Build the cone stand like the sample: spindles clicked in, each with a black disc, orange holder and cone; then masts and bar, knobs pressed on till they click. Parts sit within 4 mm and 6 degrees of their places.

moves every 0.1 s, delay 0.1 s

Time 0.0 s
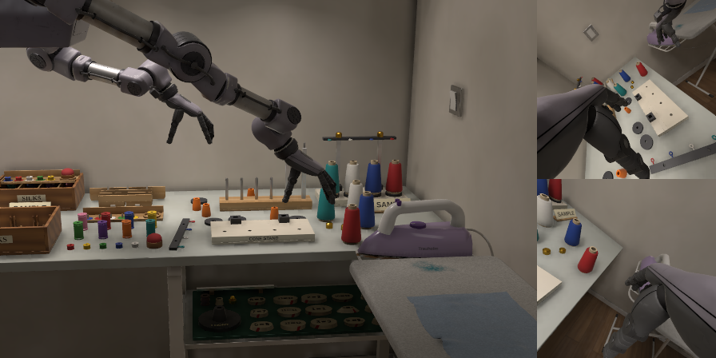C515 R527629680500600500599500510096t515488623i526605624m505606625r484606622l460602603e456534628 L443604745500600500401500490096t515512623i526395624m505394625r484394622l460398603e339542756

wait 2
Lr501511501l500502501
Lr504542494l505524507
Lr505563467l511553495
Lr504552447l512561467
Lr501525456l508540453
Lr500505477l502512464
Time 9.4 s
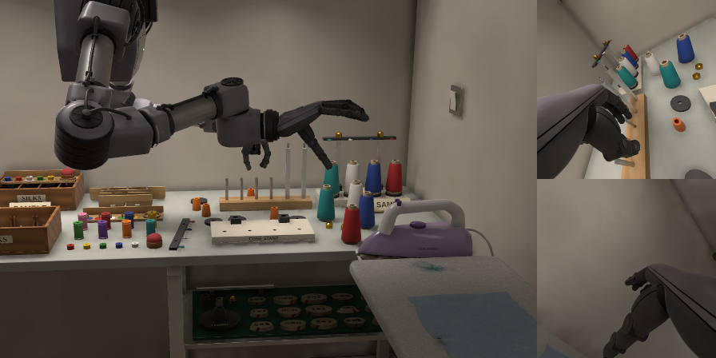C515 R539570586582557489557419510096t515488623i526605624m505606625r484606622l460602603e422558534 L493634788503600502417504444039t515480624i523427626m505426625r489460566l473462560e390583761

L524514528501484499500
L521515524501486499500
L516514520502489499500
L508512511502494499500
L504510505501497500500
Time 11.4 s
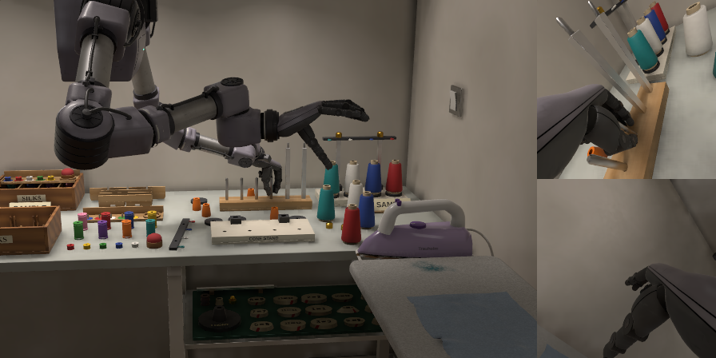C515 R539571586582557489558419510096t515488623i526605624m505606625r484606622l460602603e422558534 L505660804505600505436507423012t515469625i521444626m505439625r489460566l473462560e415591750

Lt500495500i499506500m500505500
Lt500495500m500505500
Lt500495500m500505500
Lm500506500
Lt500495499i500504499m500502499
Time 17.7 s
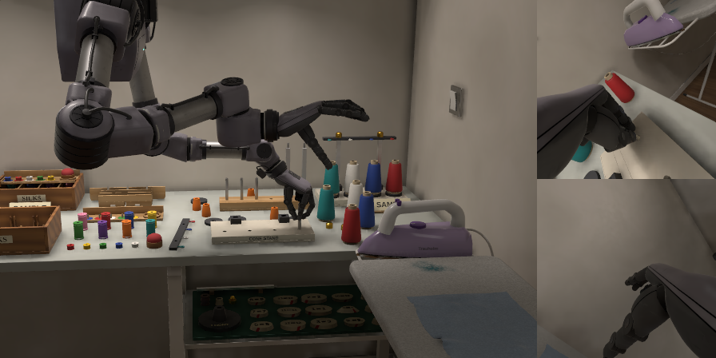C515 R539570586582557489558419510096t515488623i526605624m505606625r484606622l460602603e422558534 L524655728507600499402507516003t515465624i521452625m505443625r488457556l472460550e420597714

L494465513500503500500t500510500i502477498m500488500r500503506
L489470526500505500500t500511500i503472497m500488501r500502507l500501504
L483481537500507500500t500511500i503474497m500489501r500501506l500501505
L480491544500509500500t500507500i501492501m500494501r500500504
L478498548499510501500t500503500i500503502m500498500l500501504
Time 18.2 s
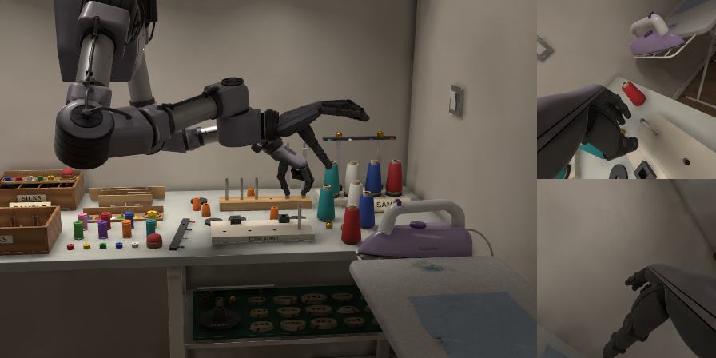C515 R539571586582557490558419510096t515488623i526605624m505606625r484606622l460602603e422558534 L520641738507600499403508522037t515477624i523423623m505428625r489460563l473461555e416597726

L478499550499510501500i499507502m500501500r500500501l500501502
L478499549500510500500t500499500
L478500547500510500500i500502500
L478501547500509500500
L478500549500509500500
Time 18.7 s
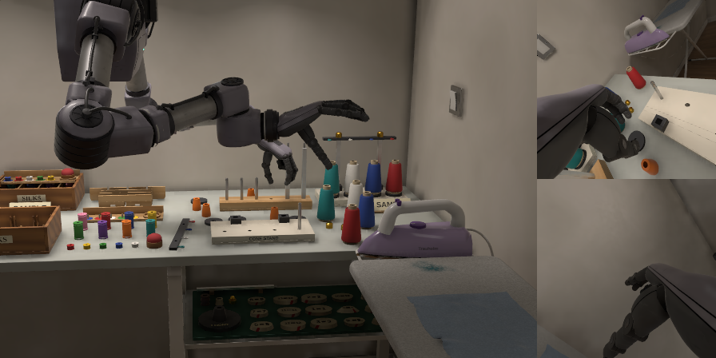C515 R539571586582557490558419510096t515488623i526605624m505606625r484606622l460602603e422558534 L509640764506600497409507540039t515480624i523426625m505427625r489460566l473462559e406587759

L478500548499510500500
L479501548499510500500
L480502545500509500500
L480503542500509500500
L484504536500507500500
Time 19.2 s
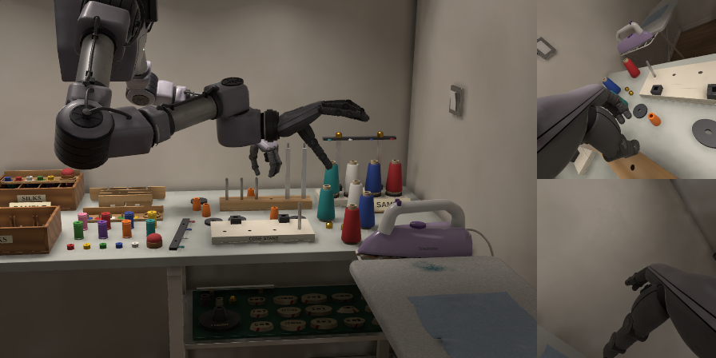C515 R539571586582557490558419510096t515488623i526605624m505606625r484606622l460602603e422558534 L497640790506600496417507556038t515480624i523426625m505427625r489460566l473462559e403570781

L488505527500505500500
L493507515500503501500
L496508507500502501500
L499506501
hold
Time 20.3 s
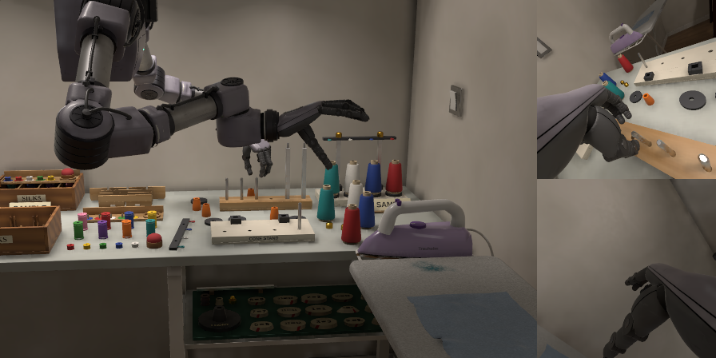C515 R539571586582557489557419510096t515488623i526605624m505606625r484606622l460602603e422558534 L491646803505600496423507563036t515479624i523428625m505428625r489460566l473462559e410569782

L500527499t500496500i500504500m500505500
L500526500t500496500i500504500m500505500
L500523500i500504500m500505500
L500516500t500496500i500504500m500505500
L500509500t500496500i500504500m500505500
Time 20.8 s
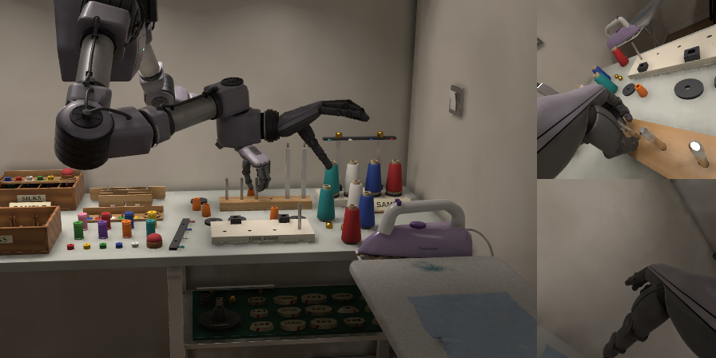C515 R539571586582557489557419510096t515488623i526605624m505606625r484606622l460602603e422558534 L491659802505600495423507563023t515473624i522434625m505436625r489460566l473462559e419574776

Lt500496500i500504500m500505500
Lt500496500i500504500m500505500
L500500500t500496500i500504500m500505500
Lt500496500i500504500m500505500
Lt500496500i500504500m500505500
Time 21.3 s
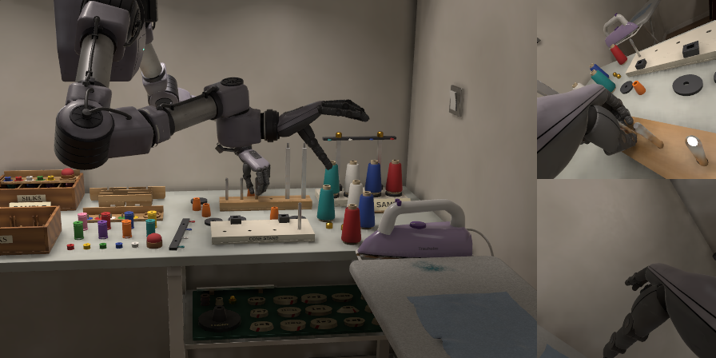C515 R539571586582557489558419510096t515488623i526605624m505606625r484606622l460602603e422558534 L491660802505600496423507563012t515468624i522439625m505443625r489460566l473462559e420574776

Lt500496500i500504500m500505500
Lt500499500i500504500m500501499
Lt500501500i500504500m500500499
Li500505500
L500499500t500498500
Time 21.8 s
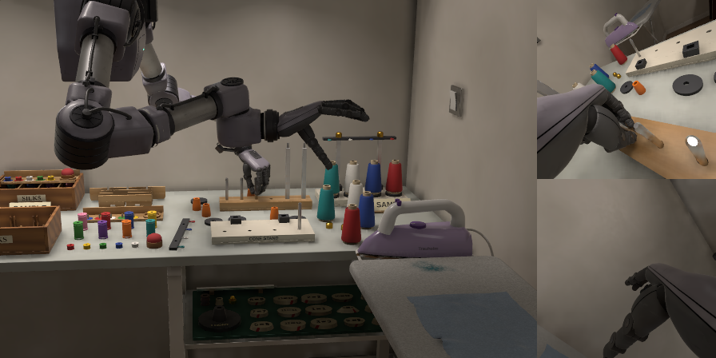C515 R539571586582557489558419510096t515488623i526605624m505606625r484606622l460602603e422558534 L491660802505600496423507563006t515466625i521445625m505445625r489460566l473462559e420574776

L500494500t500493498i500501499m500503499r500500499
L500487500t501490497i500501498m500505498r500500497l500500497
L500478501
L501471498t501491497i500503498m500506497r500500497
L504476481t500490497i500504499m500507497r500500497l500500498
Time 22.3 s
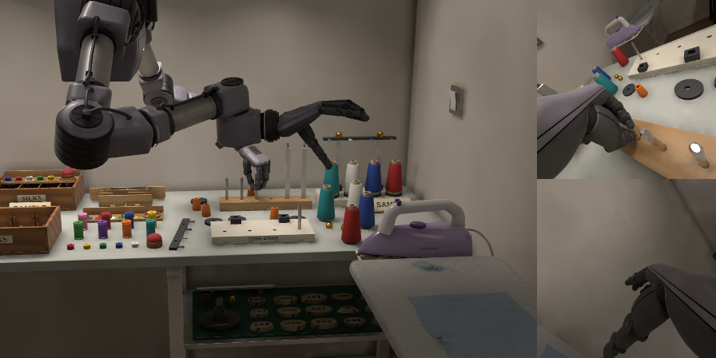C515 R539571586582557490558419510096t515488623i526605624m505606625r484606622l460602603e422558534 L491653802505600496423506563001t516463624i521447624m505446625r489460563l473462557e412571779

L507484461t500489496i500505498m500508496l500500498
L509492450t500487496i500506498m500508496r500500497l500500498
R500500500 L510494447t500486495m500509495r500499497l500499498
L511495446l500499498
L511496446r500499498l500499498
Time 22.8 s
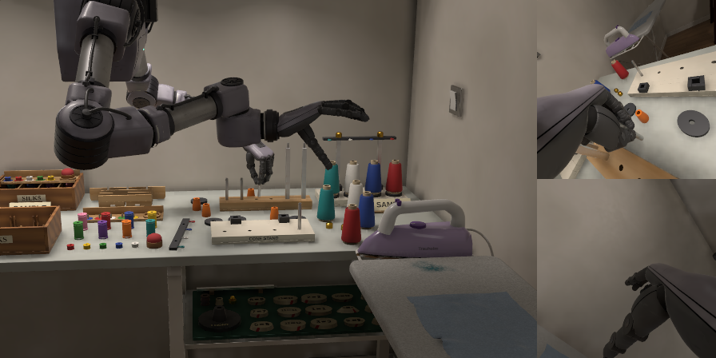C515 R539571586582557489558419510096t515488623i526605624m505606625r484606622l460602603e422558534 L495647783505600496423506563000t516462624i521448624m505446625r489460559l473462554e403574776

L511496445r500499498l500499498
L510496447499500499500
L510497447
L511498447m500510495r500499499l500499499
L511498448
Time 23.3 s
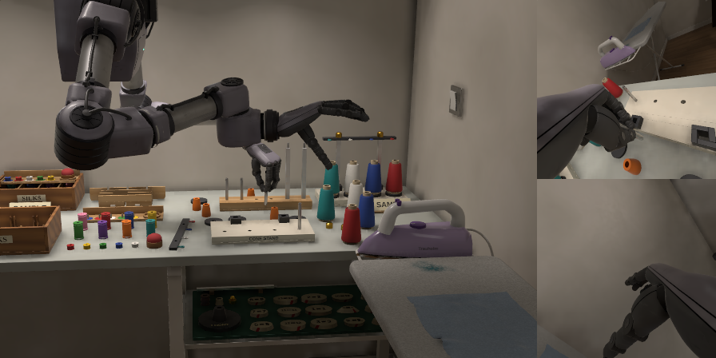C515 R539571586582557489558419510096t515488623i526605624m505606625r484606622l460602603e422559534 L500645751506600495423507563000t516462624i521449624m505446625r488458556l472461552e402590752

L510499452
L508502459
L507504467
L504506481
L501507492
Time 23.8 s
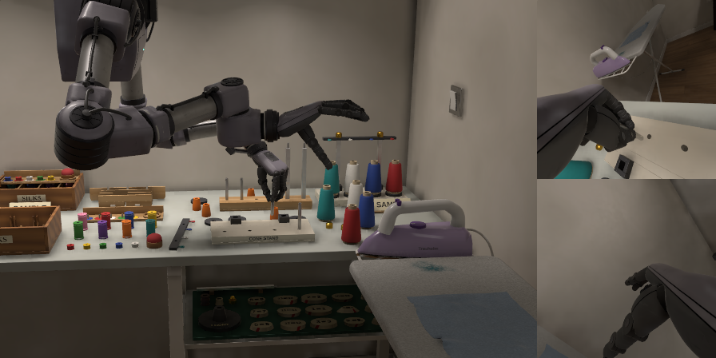C515 R539571586582557489557419510096t515488623i526605624m505606625r484606622l460602603e422559534 L504645730506600495423508563000t516462624i521449624m505446625r488458556l472460551e406596732

L500505498
hold
hold
hold
L500500500t499487495i500504498
hold
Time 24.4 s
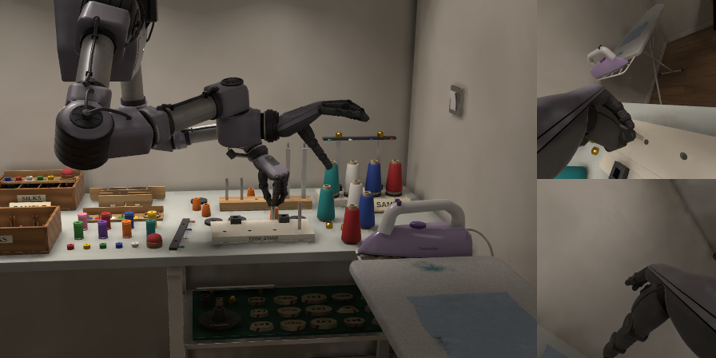C515 R539571586582557489558419510096t515488623i526605624m505606625r484606622l460602603e422558534 L505647727506600495423508563000t516462624i521449624m505446625r488458556l472460551e407597729

hold
L499510501
L499520502
L501519501
L505512499
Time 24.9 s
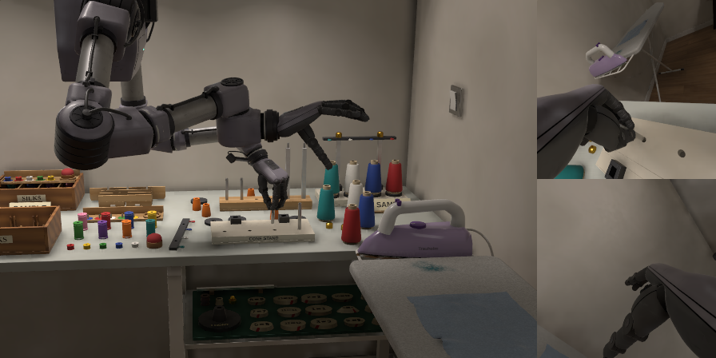C515 R539571586582557489558419510096t515488623i526605624m505606625r484606622l460602603e422558534 L504652728505600495423507563000t516462624i521449624m505446625r488458556l472460551e407597729

L506508499t499487495i500503499m500511494
L505506499501500500500
L503504500
hold
hold
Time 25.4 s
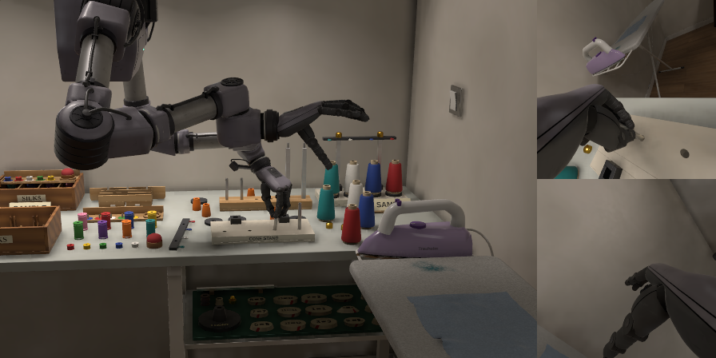C515 R539571586582557489557419510096t515488623i526605624m505606625r484606622l460602603e422558534 L507656728506600496423507563000t516462623i521448624m505446625r488458556l472460551e410597728

hold
L498503499t499486495i500504499m500512493
L496507498t499485495i500505499
L496509498t499485494i500505498
L497509499t499484494m500513493
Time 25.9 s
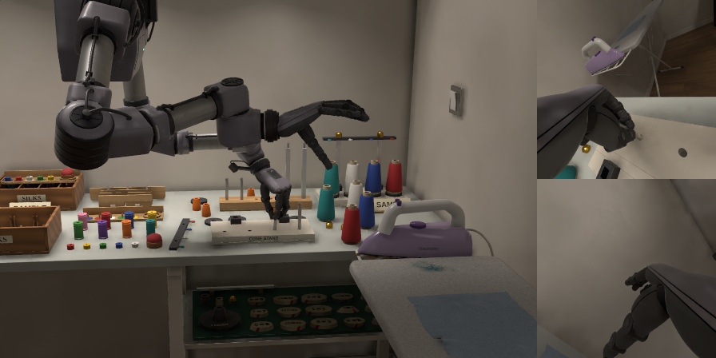C515 R539571586582557489558419510096t515488623i526605624m505606625r484606622l460602603e422558534 L506658727505600496423507563000t515462624i521449624m505447625r488458556l472460551e409597727

L498508500
L497509500
L497509499
hold
hold
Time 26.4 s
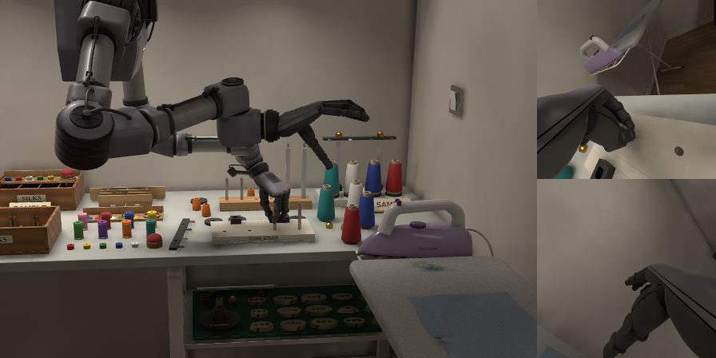C515 R539571586582557489557419510096t515488623i526605624m505606625r484606622l460602603e422558534 L506660727507600496423508563000t515462624i521449623m505447625r488458556l472460551e409597727

L498503500t499492497i500501499m500506497
L499499500t500499500i500500501m500501500
L499498500t500501500i500499500m500500499
L500497500t500501500m500500499
L500491500i500499499m500500499
L500482500t500501500m500500499
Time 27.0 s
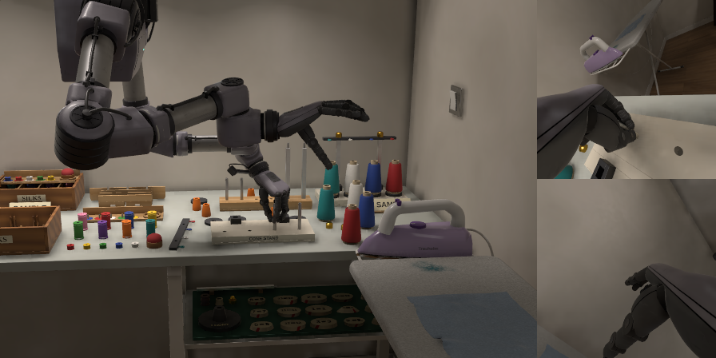C515 R539571586582557489558419510096t515488623i526605624m505606625r484606622l460602603e422558534 L506659727506600496423507563003t515464624i521448624m505444625r488458556l472460551e409597727

L500473500t500505500i501495500m500496500
L499467502t500510500i501488501m500489500r500502505l500501504
L495466513t500512500i501484501m500485500r500501505l501503505
L490471526t500512500i501485501m500486500r500500507l501502506
L486483538i501490501m500492500r500501506l500501505
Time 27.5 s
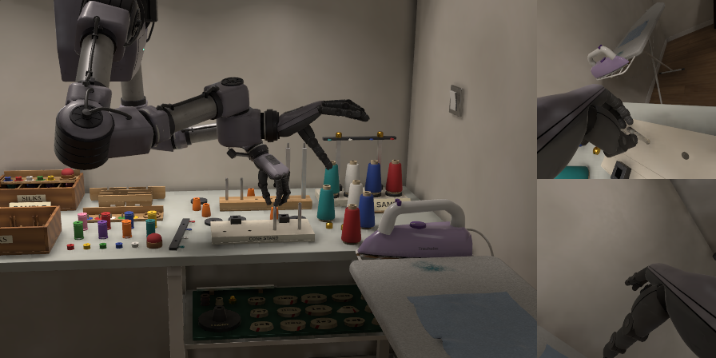C515 R539570586582557489557419510096t515488623i526605624m505606625r484606622l460602603e422558534 L505645729506600496423507563022t515472624i522437624m505434625r488459559l473461554e406596731

L484492544
L482497548t500501500r500501503l500500502
L482499549l500500501
L483500548
L482500548
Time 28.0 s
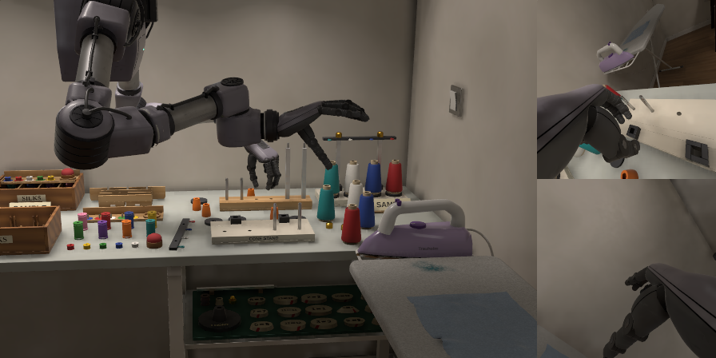C515 R539571586582557490558419510096t515488623i526605624m505606625r484606622l460602603e422558534 L496640752506600496423507563038t515480624i523427625m505427625r489460566l473462559e397585760

L482500549
L482500548
L483500547
L482501548
L483502547
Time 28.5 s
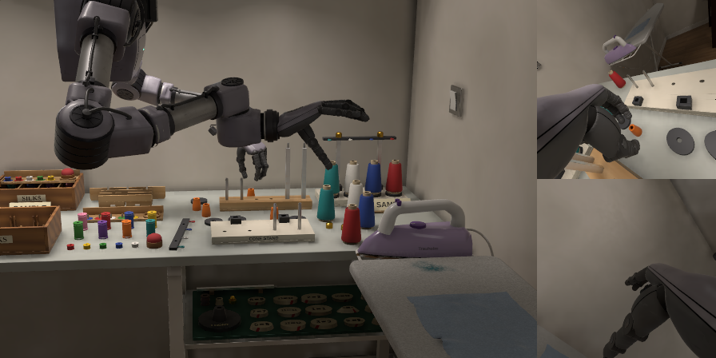C515 R539571586582557490558419510096t515488623i526605624m505606625r484606622l460602603e422558534 L487640778506600496423507563038t515480624i523427625m505427625r489460566l473462559e393565783

L484503542
L487505535
L490506527
L493507516
L497507507
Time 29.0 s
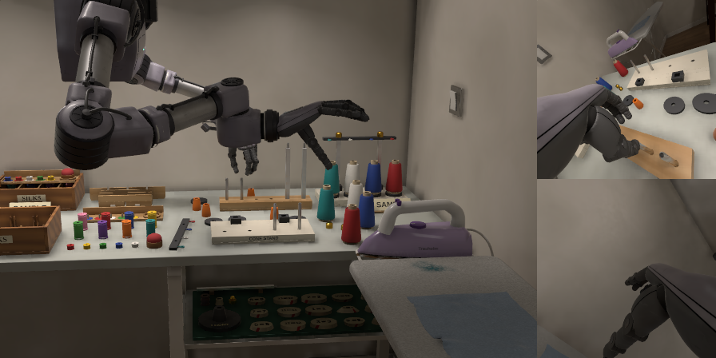C515 R539571586582557489558419510096t515488623i526605624m505606625r484606622l460602603e422558534 L480642799506600496423507563038t515480624i523427625m505427625r489460566l473462559e396556790

L499506502
L500503500
hold
hold
hold
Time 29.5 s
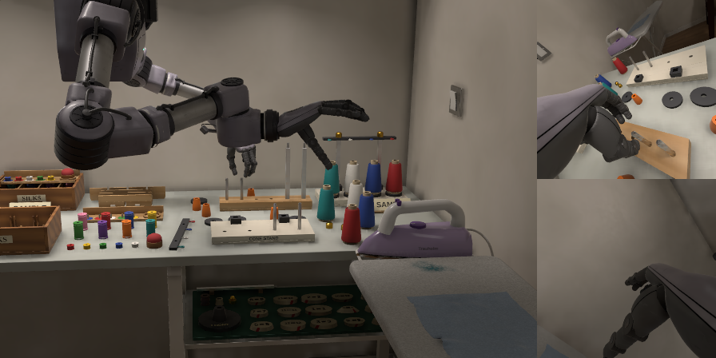C515 R539571586582557489557419510096t515488623i526605624m505606625r484606622l460602603e422558534 L479644801506600496423507563038t515480624i523427625m505427625r489460566l473462559e397558789

L500507500t500498500i500503500m500503500
L499515499t500496500i500505500m500504500
L499522499m500504500
L500527500t500496500i500505500m500504500
L500527500i500505500m500504500
